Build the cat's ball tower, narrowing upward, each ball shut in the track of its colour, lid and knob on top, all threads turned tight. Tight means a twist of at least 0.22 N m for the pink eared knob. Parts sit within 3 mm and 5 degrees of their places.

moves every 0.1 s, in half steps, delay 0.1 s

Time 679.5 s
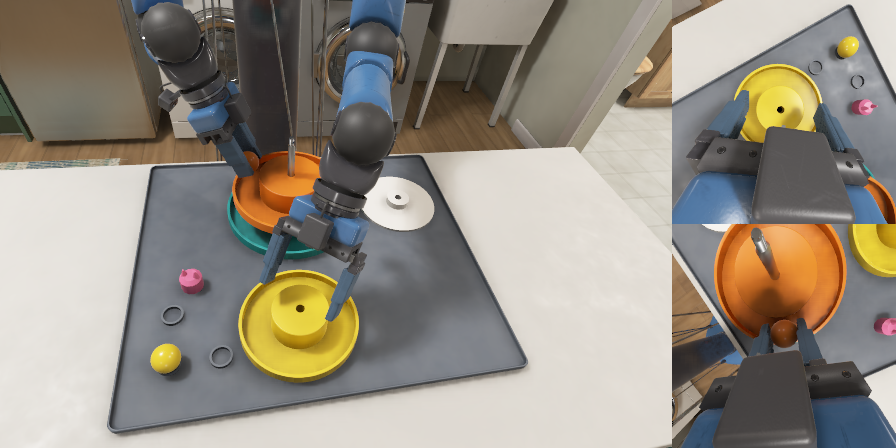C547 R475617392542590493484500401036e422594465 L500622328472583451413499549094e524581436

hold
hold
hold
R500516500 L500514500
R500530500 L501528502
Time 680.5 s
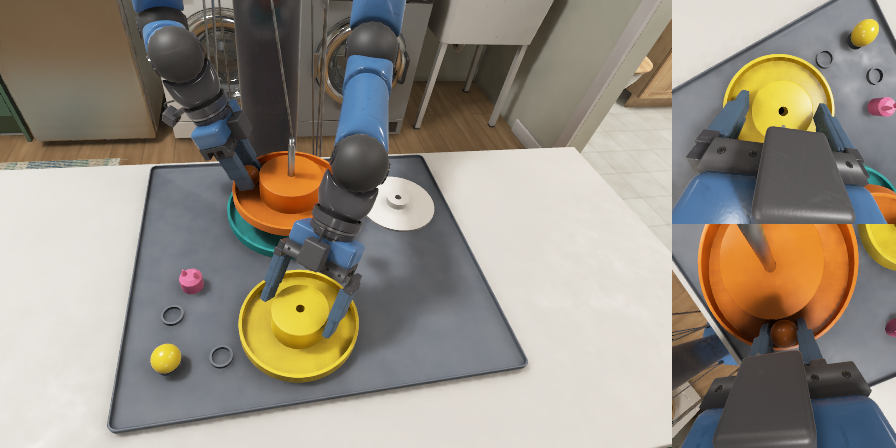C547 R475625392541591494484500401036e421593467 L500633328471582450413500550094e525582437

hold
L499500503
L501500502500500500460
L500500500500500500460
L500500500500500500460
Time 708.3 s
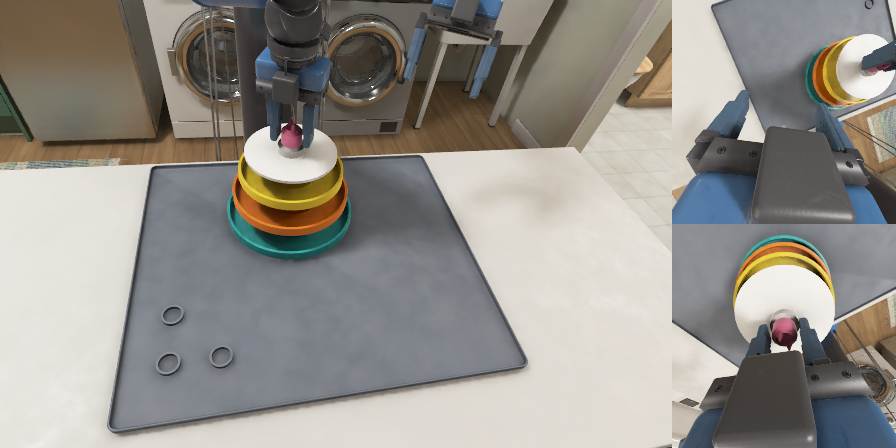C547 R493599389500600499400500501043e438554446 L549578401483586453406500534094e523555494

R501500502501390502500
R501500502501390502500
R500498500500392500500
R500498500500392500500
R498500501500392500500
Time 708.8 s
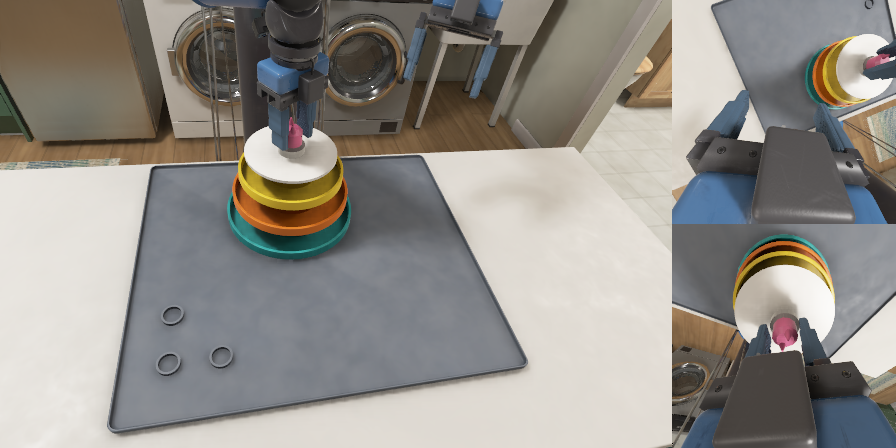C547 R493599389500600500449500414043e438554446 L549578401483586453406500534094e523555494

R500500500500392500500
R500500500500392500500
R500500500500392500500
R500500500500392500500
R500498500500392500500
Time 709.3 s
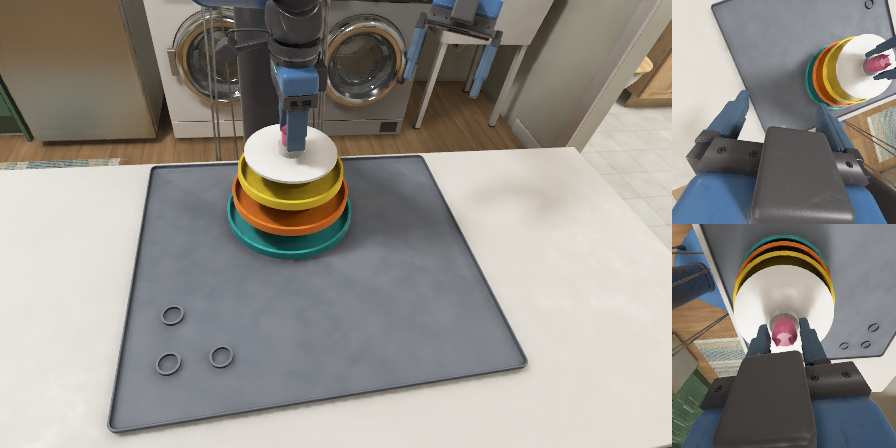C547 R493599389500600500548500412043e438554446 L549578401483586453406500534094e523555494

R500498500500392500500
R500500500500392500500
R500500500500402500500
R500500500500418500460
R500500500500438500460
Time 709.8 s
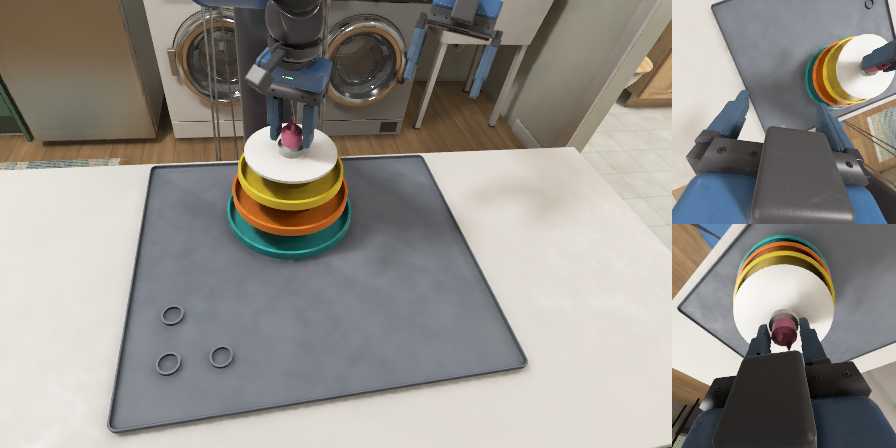C547 R493599389500600500600500491043e438554446 L549578401483586453406500534094e523555494

R500500500500460500460
R500498500499492498466
R500498500500522500500
R500500500500550500500
R500500500499570498500
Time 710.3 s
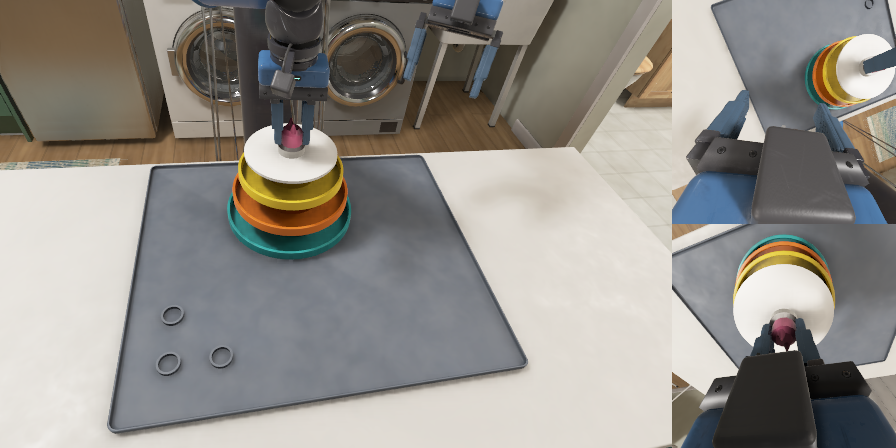C547 R493599389500600500600500502033e438554446 L549578401483586453406500534094e523555494

R500502500500586500500
R500502500500596500500
R500504500500600500500
R500504500500600500500
R500504500500602500500
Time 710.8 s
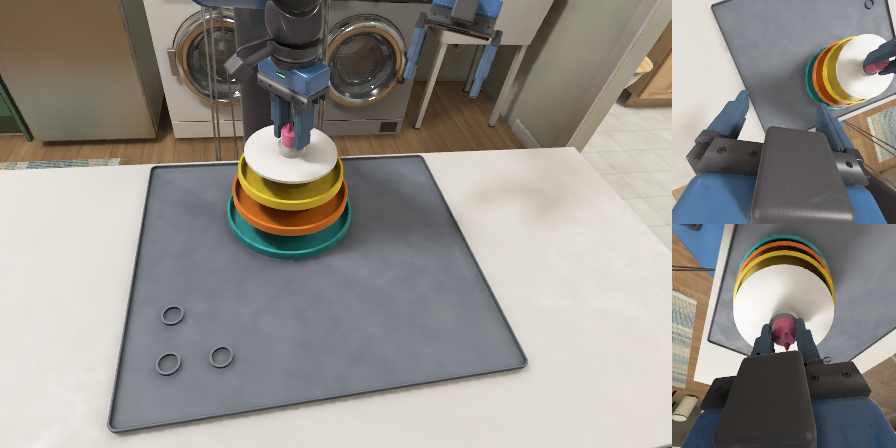C547 R493599389500600500566500425033e438554446 L549578401483586453406500534094e523555494

R500504500500602500500
R500504500500600500500
R500504500500600500500
R500504500500602500500
R500504500500602500500
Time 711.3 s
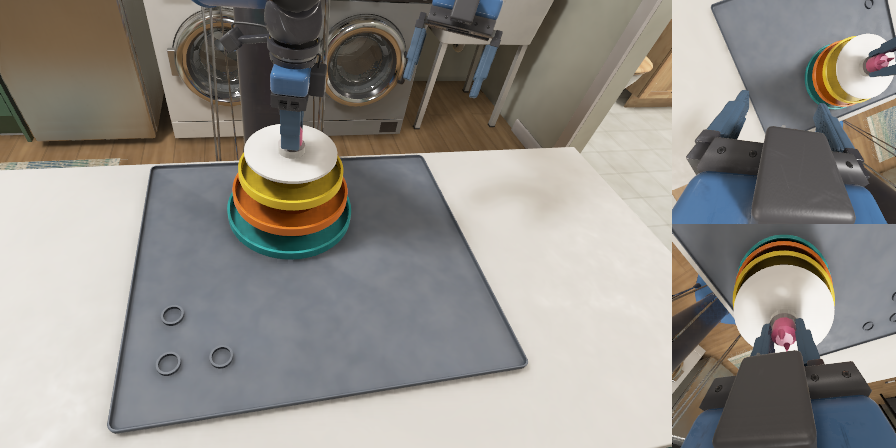C547 R493599389500600500476500403033e438554446 L549578401483586453406500534094e522555494

R500504500500602500500
R500504500500600500500
R500504500500600500500
R500504500500600500500
R500504500500602500500
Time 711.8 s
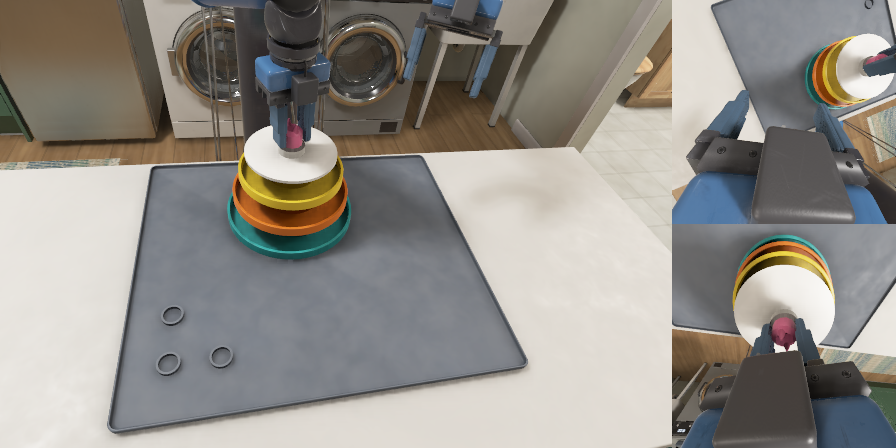C547 R493599389500600500410500456033e438554446 L549578401483586453406500534094e523555494

R500504500500602500500
R500504500500600500500
R500504500500600500500
R500504500500600500500
R500504500500602500500
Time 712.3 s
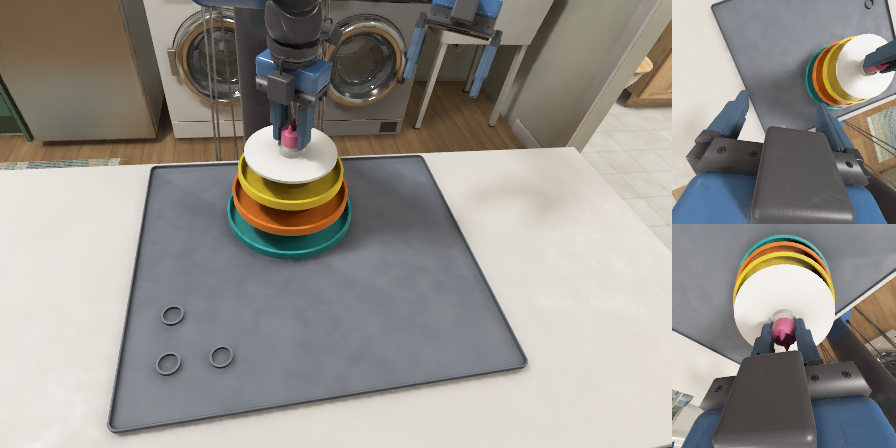C547 R493599389500600499418500558033e438554446 L549578401483586453406500534094e523555494

R500504500500602500500
R500504500500600500500
R500504500500600500500
R500502500500600500500
R500502500500590500500
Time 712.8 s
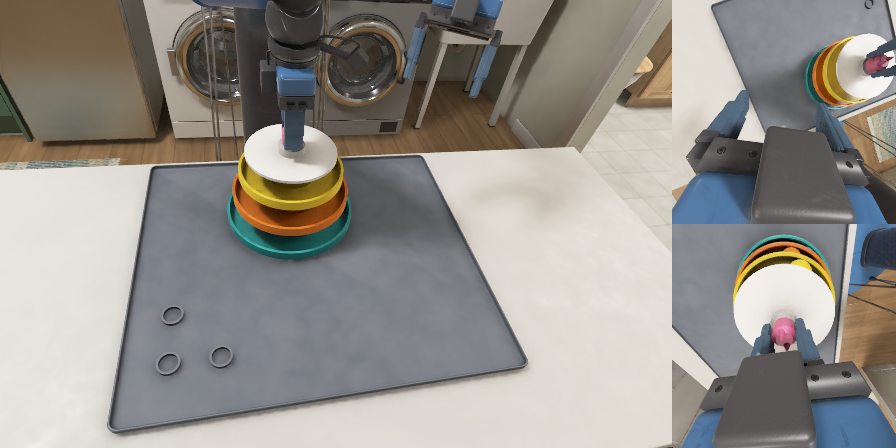C547 R493600389500600500501500600033e438554446 L549578401483586453406500534094e523555494

R500502500500578500500
R500502500500560500500
R500502500500540500500
R500502500500520500500
hold
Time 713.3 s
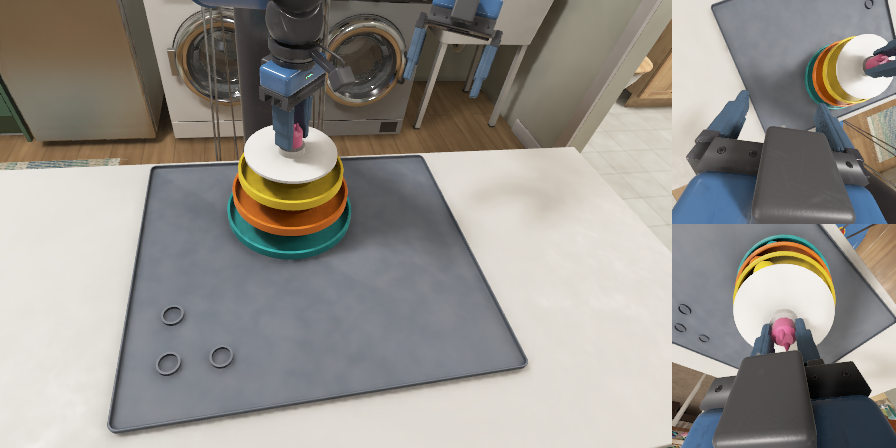C547 R493600389499600500556500583033e438554446 L549578401483586453406500534094e523555494

hold
R500500500500484500510
R500498500500468500500
R500496500500448500500
R500496500500430500500
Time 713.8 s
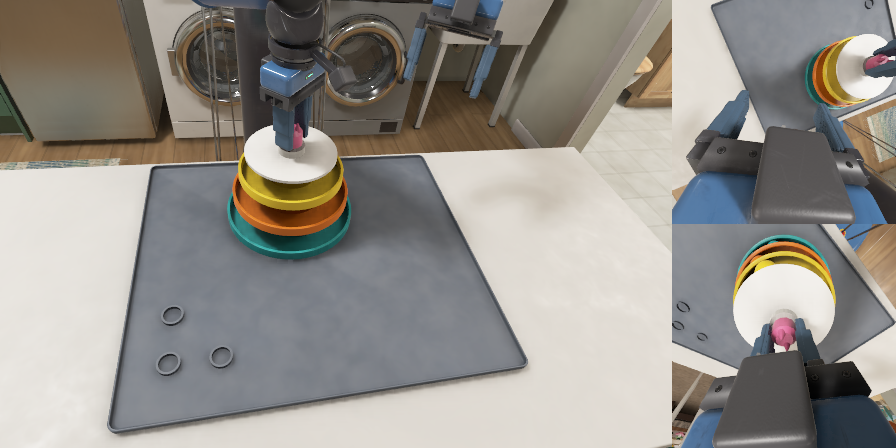C547 R493600389499600500542500591033e438554446 L549578401483586453406500534094e523555494

R500496500500414500500
R498500501500404500500
R500500500500400500500
R500500500500400500500
R500500500500400500500
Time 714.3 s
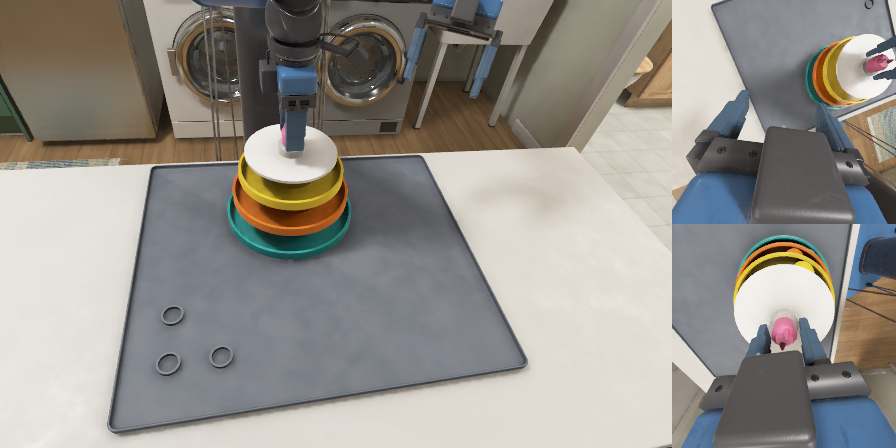C547 R493599389500600499457501590043e438554446 L549578401483586453406500534094e523555494

R500500500500400500500
R500500500501400502500
R499500503501400502500
R501500502500398500500
R500500500500398500500
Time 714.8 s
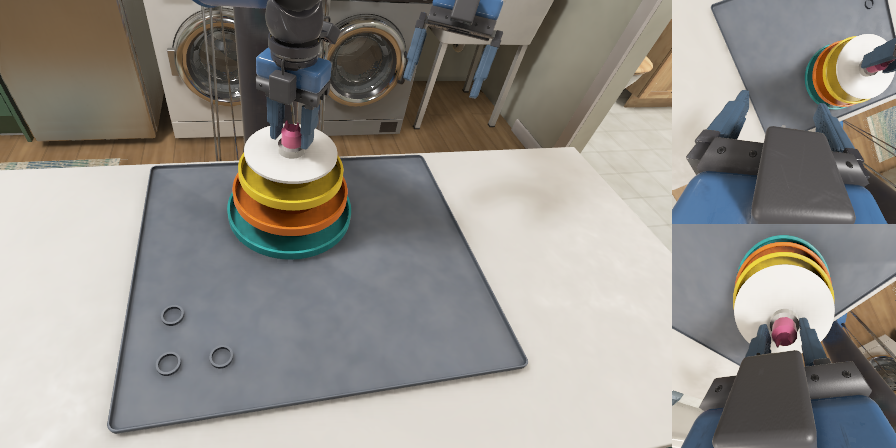C547 R493599389500600500401500516043e438554446 L549578401483586453406500534094e523555494

R500500500500400500500
R500500500500400500500
R500498500500400500500
R500498500500400500500
R500500500500400500500
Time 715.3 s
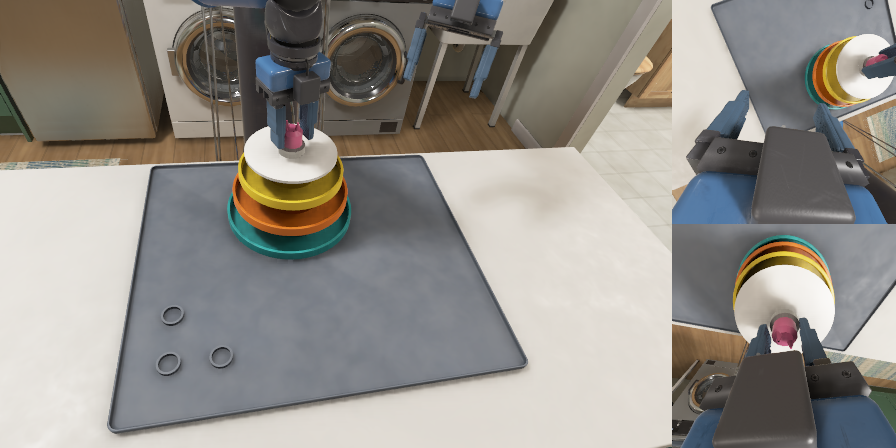C547 R493599389500600500431500428043e438554446 L549578401483586453406500534094e523555494

R500500500500400500500
R500500500500398500500
R498500501500398500500
R498500501500398500500
R500500500500400500500
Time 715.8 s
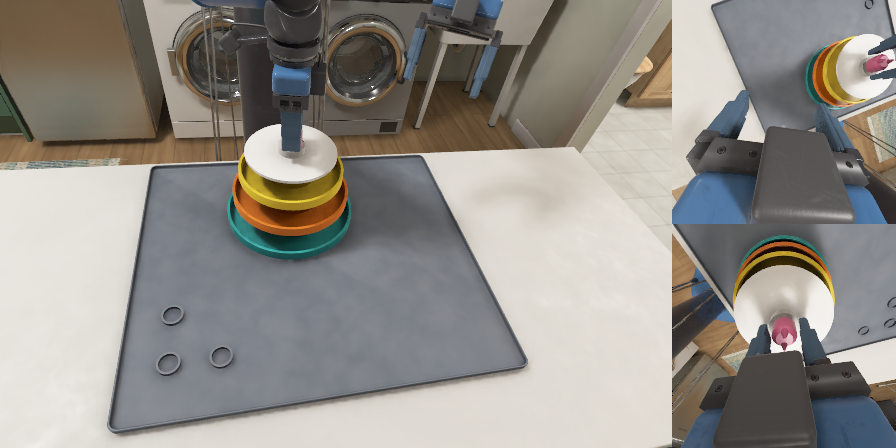C547 R493599389501600500521500402043e438554446 L549578401483586453406500534094e523555494

R500498500500400500500
R500498500498400501500
R500500500498400501500
R500500500500400500500
R500500500500408500500
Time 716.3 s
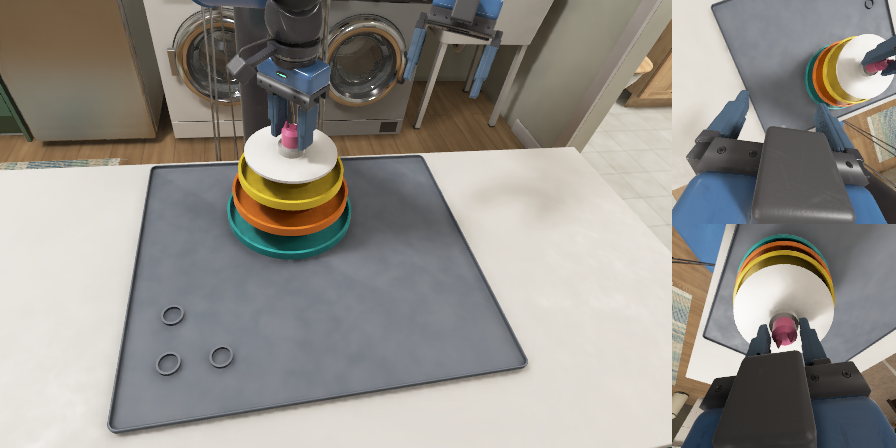C547 R493599389500600500592500461043e438554446 L549578401483586453406500534094e523555494

R500500500500422500460
R500500500500442500460
R500498500500464500460
R500498500500496500500
R500500500500524500466
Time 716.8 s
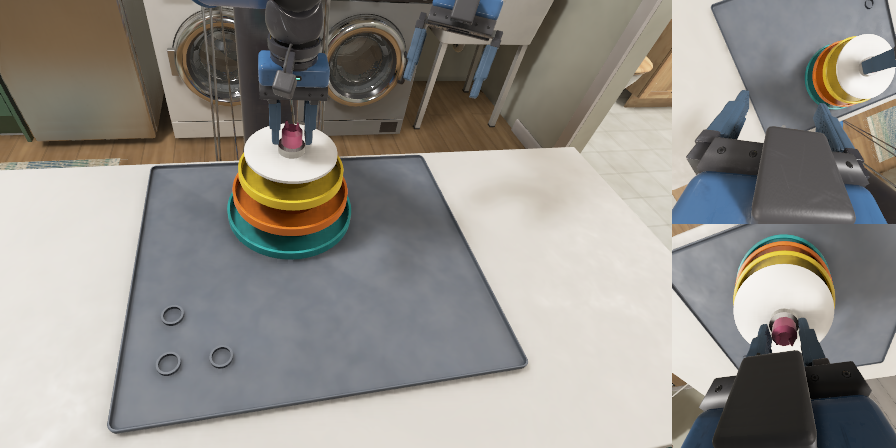C547 R493599389500600500599500515033e438554446 L549578401483586453406500534094e523555494

R500500500500550500500
R500502500500570500500
R500502500500586500500
R500504500500596500500
R500504500500600500500
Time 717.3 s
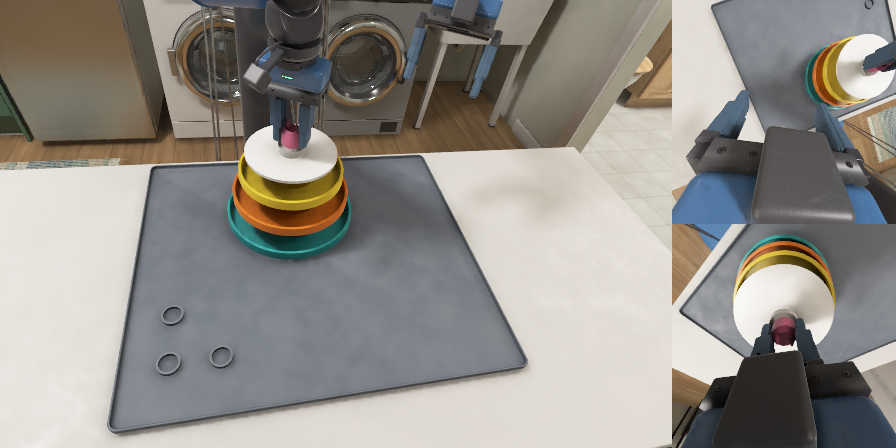C547 R493599389500600500589500455033e438554446 L549578401483586453406500534094e523555494

R500504500500600500500
R500504500500600500500
R500504500500602500500
R500504500500602500500
R500504500500600500500
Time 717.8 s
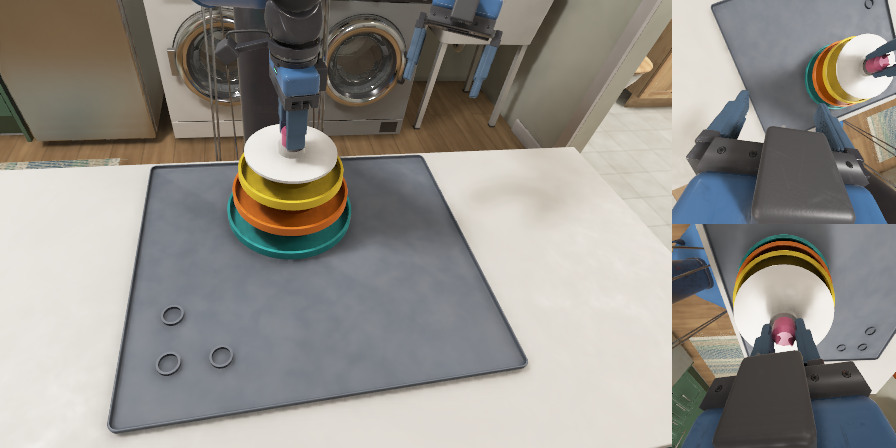C547 R493599389500600500514500401033e438554446 L549578401483586453406500534094e522555494

R500504500500600500500
R500504500500600500500
R500504500500602500500
R500504500500602500500
R500504500500602500500
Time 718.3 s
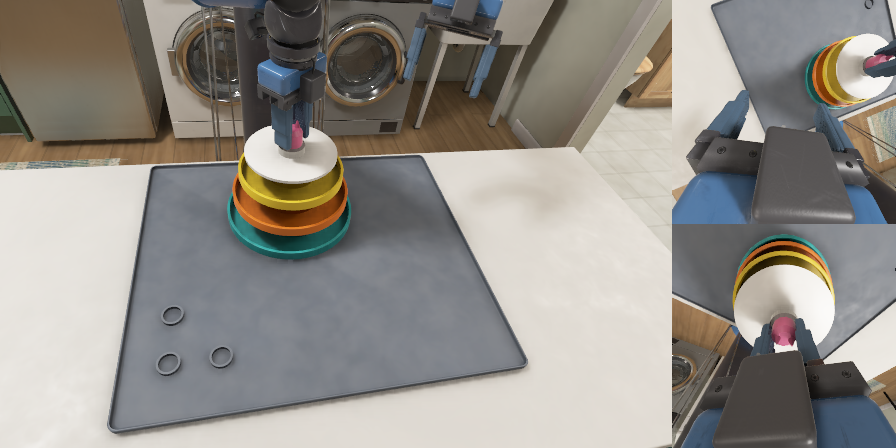C547 R493599389500600500426500433033e438554446 L549578401483586453406500534094e523555494

R500504500500600500500
R500504500500600500500
R500504500500600500500
R500504500500602500500
R500504500500600500500
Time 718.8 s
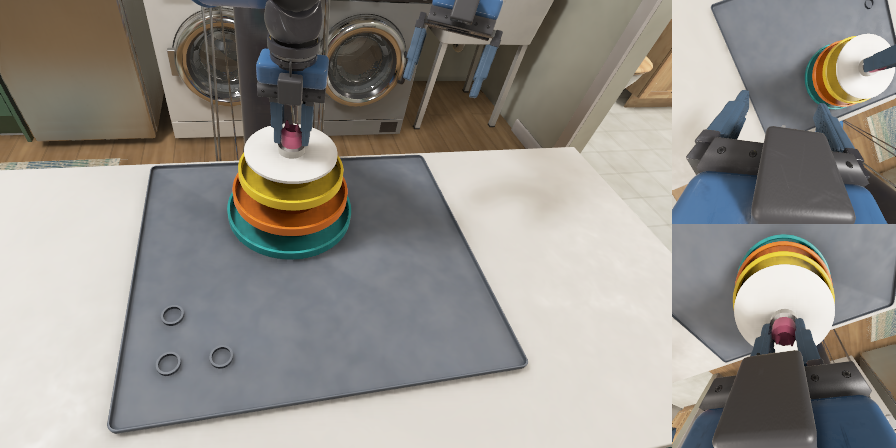C547 R493599389500600500403500522033e438554446 L549578401483586453406500534094e523555494

R500504500500600500500
R500504500500602500500
R500504500500602500500
R500504500500600500500
R500504500500600500500
